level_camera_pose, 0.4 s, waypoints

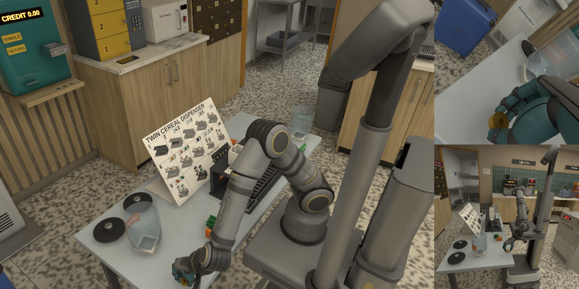R -102 832 501, 0 100 0, -81 0 59, 17, tips 12 23 104, 20 53 106, 5 53 105. Base. Camera 887, -1 57 82, 100 1 0
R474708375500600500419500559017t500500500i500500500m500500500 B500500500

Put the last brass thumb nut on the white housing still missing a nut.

R475702375501600500419501559002t502513496i500493498m500496498 B501500500
